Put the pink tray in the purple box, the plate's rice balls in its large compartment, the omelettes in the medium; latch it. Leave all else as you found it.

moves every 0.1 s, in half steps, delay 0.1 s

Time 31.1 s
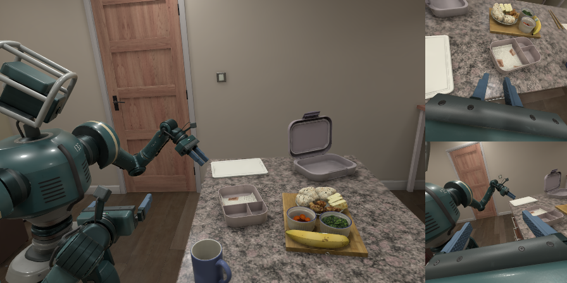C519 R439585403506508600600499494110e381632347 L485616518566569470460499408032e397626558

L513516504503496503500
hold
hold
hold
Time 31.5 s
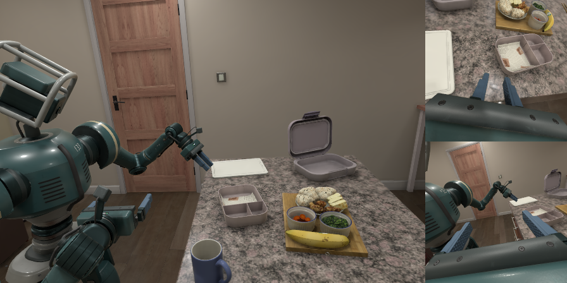C519 R439585403506508600600499494110e381632347 L487619519565571474463500407032e398626558

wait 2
Le491480519
Le484458536
L500500500e481446542
L500500497e482444538
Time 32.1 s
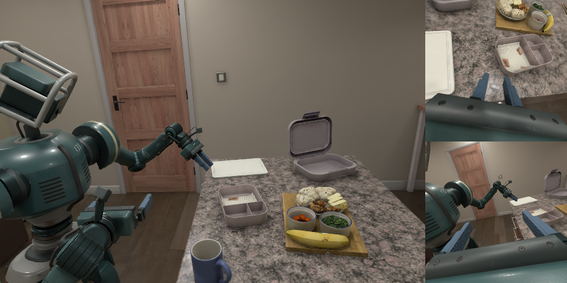C519 R439585403506508600600499494110e381632347 L487619519565571474463500407032e396622562

Le483444533
Le486444531
L501500499e490446526
Le491450522
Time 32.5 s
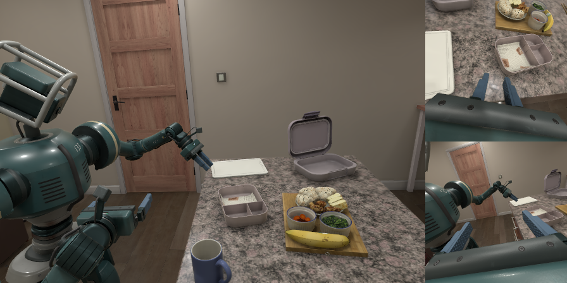C519 R439585403506508600600499494110e381632347 L487619519565571474463500407032e393607570

Le494466513
hold
hold
hold
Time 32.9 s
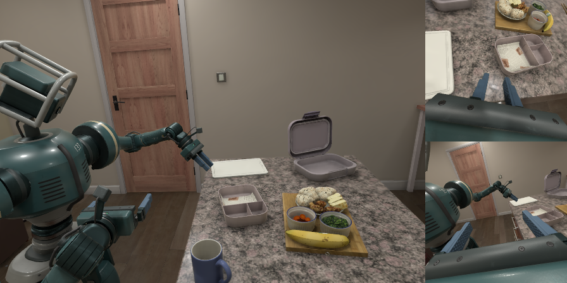C519 R439585403506508600600499494110e380632347 L487619519565571474463500407032e392603572

B499501498
B498504495
B496507490
B494510484
B492514479
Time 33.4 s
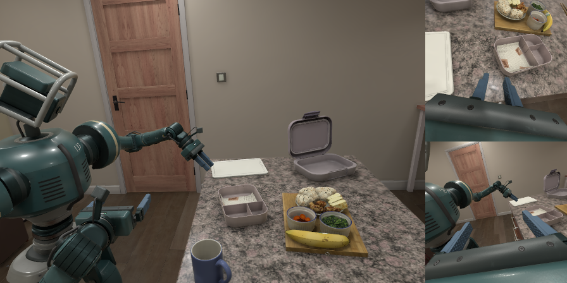C519 R438585404508508599600499492110e377632349 L488619518565571473461500408032e395603574

B491518474
B489521469
B488523465
B486526461
